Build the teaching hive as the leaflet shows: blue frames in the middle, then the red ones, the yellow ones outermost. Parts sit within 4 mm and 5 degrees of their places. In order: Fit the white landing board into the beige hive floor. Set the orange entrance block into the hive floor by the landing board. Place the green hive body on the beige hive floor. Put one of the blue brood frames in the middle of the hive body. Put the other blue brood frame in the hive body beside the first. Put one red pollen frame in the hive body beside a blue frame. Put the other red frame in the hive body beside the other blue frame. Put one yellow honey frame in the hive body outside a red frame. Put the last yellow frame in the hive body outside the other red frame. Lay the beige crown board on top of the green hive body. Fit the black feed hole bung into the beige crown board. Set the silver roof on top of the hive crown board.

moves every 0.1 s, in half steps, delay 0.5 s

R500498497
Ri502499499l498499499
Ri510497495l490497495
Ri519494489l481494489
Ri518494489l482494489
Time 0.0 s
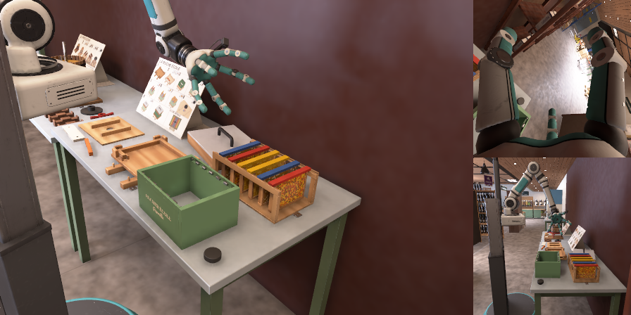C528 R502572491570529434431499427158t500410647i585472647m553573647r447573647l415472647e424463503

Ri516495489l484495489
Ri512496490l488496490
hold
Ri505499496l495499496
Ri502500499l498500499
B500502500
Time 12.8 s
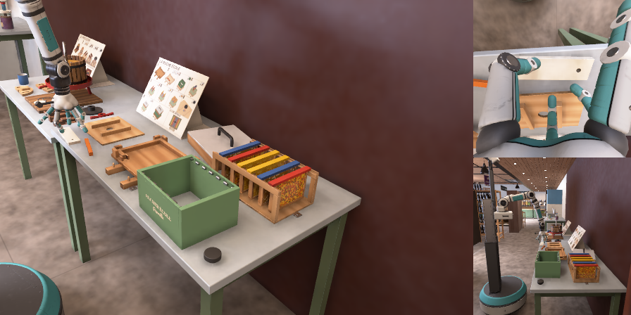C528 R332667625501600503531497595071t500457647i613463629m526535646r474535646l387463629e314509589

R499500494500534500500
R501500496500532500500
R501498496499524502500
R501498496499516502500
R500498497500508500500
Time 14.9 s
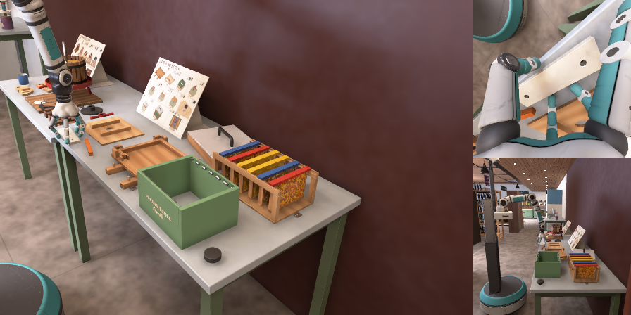C528 R332675624500600500580500560071t500457647i613463629m526535646r474535646l387463629e316517591

Rt500500499m497497501r502497501
Rt500500499m497497500r502497500
Rt500499500m500501500r502496500
Rm501501500r503496500
Rr503496500
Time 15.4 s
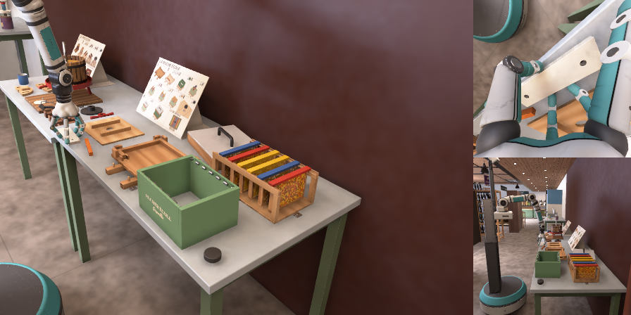C528 R332675624500600500580500560059t500464647i613463629m522530646r477532646l387463629e316517591

Rt500503499m498497499r501498499
R500500497t500507497i498501502m496494498r502496498l502501502
Rt500510496i494502506m494492497r503495497l506502506
R501488496r503494498l507503506
R504468495i493503506r504494498l507503506
R514452486i493503505m498494498r503494498l507502505
R531444463500498500500i495502504
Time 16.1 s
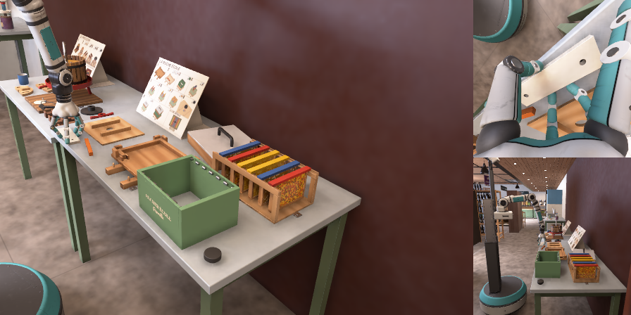C528 R332675624500600500580500560055t500463647i613463629m521529647r480527647l387463629e316517590

R547446443r502494498l501500501
R560454431
R567462426500498500500
R570468423
R569474420
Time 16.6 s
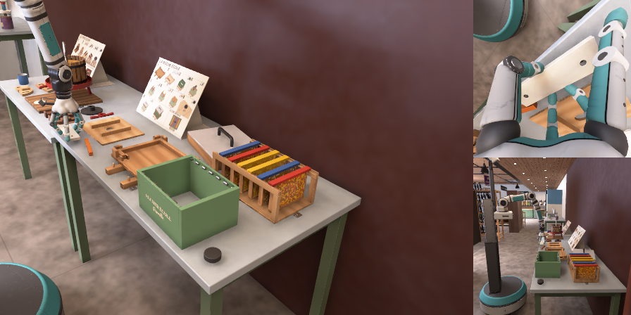C528 R333669623500600500580500560051t500465646i603467638m518527646r481527646l399467639e316512589

R569476420497498500500i499500500m499493498r501493498
R569478420
R571482421498498499500
R574484421i496501502
R572486420i495502503
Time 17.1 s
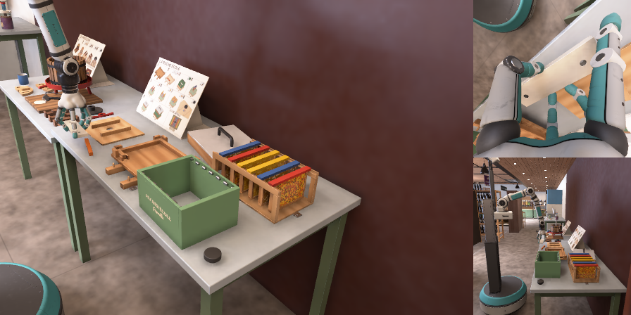C528 R349658604500600501579500561051t500465646i600468640m518527646r481527646l401468641e327499576

R572490420500498500500i494502503r501493498
R574494421
R576498425498498499500i496501502m499493498
R576504425i496501502
R576510425498498499500
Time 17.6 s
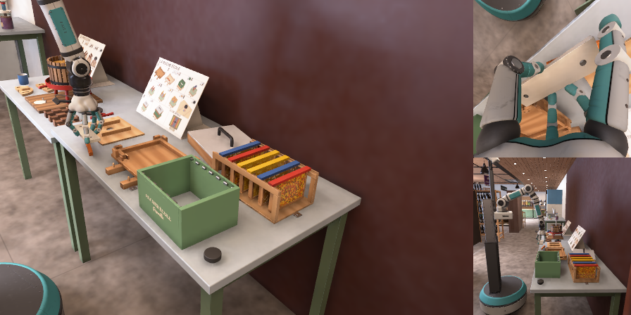C528 R369652583500600500578500562051t500465646i598468640m519527646r481527646l401467640e340495560

R574516427
R573524431
R569530436
R552534450498498499500
R531534469m500493498r500493498
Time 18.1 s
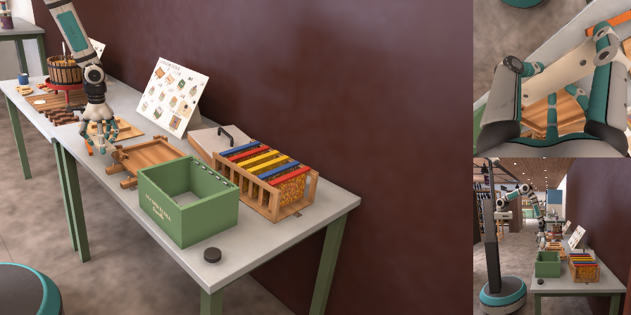C528 R390652561499600500577500564051t500465646i592470644m519526646r481526646l401467640e350497544

R513524485
R502508494
R498498499501500498500
hold
R497498500
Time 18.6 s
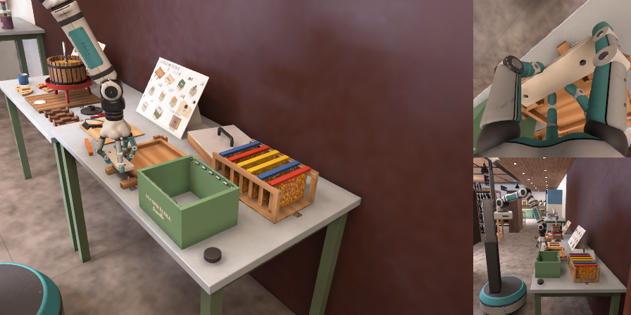C528 R409659543499600500576501565051t500465646i591470644m518526646r481526646l401467640e359509532

hold
Rm501492498
hold
R496498502
hold
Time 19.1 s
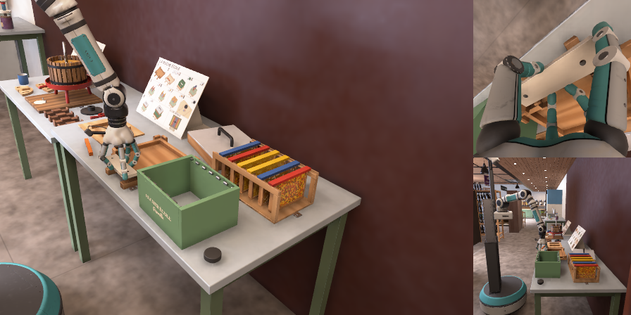C528 R411663541500600500576500565051t500465646i591470644m519526646r480526646l401467640e360512530

hold
R496496499
hold
R497498500
R499504502
R500510503501498498500
R499512502503498497500
R498510499505500494500
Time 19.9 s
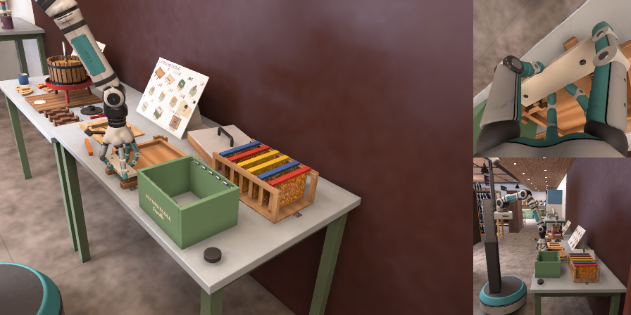C528 R411663542500600500576500565051t500465646i591470644m519526646r481526646l401467640e360512531

R497506497506500492500
R495504496505500494500
R496502499505500494500m502493498r499493498
R496502499507500495500
R497500497505500494500
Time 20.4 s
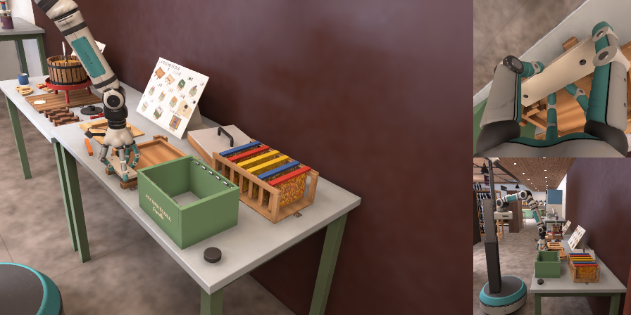C528 R411665542501600501575499566051t500465646i591470644m519526646r481526646l401467640e361514531

R497500497505500494500
R496502499506500492500
R496502499505500494500
hold
R497500497
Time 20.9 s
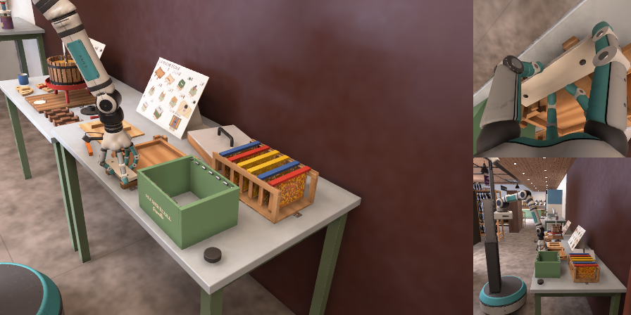C528 R411667542506600506575491565051t500464646i591470644m519526646r480526646l401467640e361514529

hold
hold
Rt500507498i498501501m501495499r499495499l499500500
Rt500502500i499500500m500498500r500498500
Rt500499500i500499500m501500500r499500500
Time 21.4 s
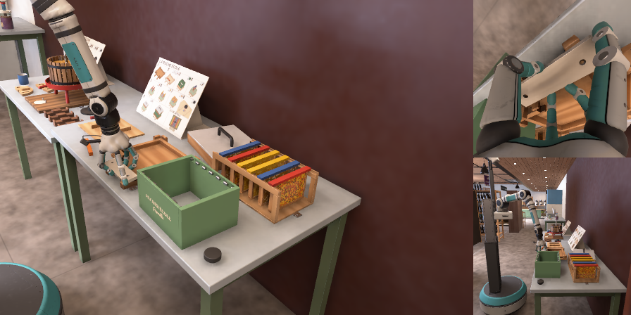C528 R411668542512599510574484565051t500464646i591470644m519526646r480526646l401467640e361513528

Ri500499500m501501500r499501500
Rt500499500i500500501l501500501
Ri499501500m501501500r498501500l500500501
Rt500497500m503502500r497502500l501500501
Rt500496499m504504500r496504500
Rm505504500r496504500
Rt500499500r496504501
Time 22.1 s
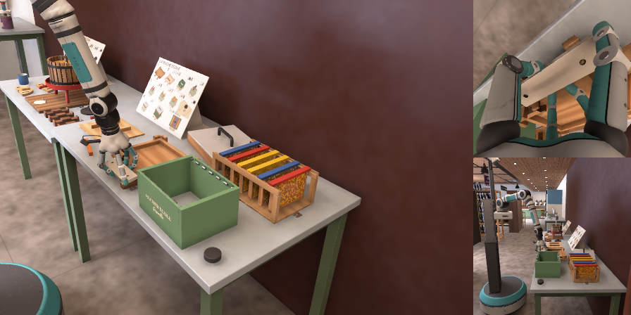C528 R411667542512599511574484565053t500463646i592470644m519527646r481527646l400468640e361513528

R497496500i522493485m501501502r499502502l487496489
R496482502500500497500t500504501m497497501r502497501l486496488
R489468507498502496500t500508501m494493501r505494501
R471466520496506492500t500510500m492491500r507491500
R453474534494508485500t500511500i502499498m492490500r507491500
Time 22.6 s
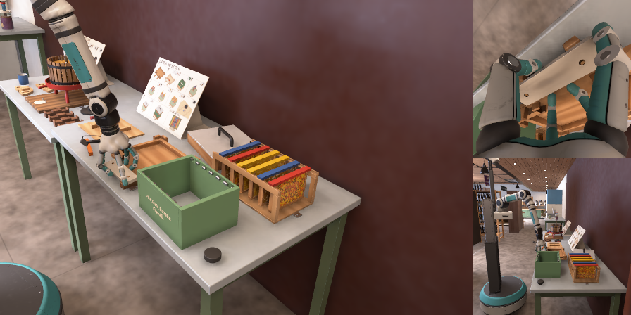C528 R410668542511599511574485565061t500459646i591471644m522530645r478530645l401468641e361513528

R451484537496506483500t500511500m496496500r505494500
R456490531499504486500t500505500m497495500r504496500
R461492528500502487500t500503500m499499500r501499500
R461492528502502488500t500503498i499500501m497495498r503496498l496499497
R455494533503504487500t500501500i501500500m499499500r500499500l496498496
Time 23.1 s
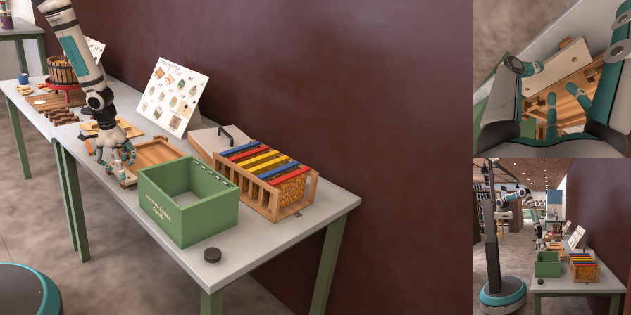C528 R408663544515598509575483564051t500466647i612464630m519526647r480527647l392465633e359507530

R438494550508504481500t500504498i499500501m497496498r502496498l497499497
R424496567514504480500t500507497i495502505m496495497r504495497l502500501
R422502575516506493500t500499500i499500500m500501500r500500501l499500499
R429508576515508507500t500499501m500500501r500501501
R440512578510508522500t500501500i502499498m499499500r501499500l501500501
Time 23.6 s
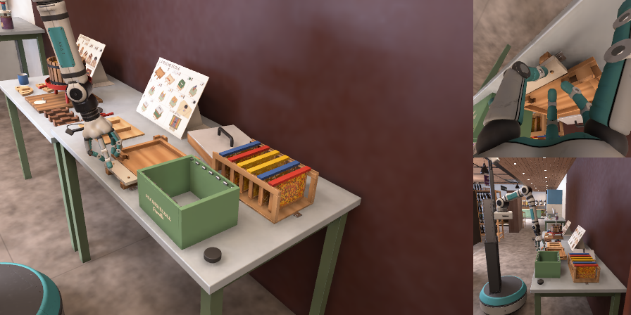C528 R397660553528596506575474561033t500475646i613463629m514520647r486520647l391465633e354501540

R447514579504510532500t500498501i504499496m502502501r499501500l498499499
R456516575497510534500t500499501i504499496r499501501
R460518570492508535500
R465516564486508533500t500499501
R472512555483506527500
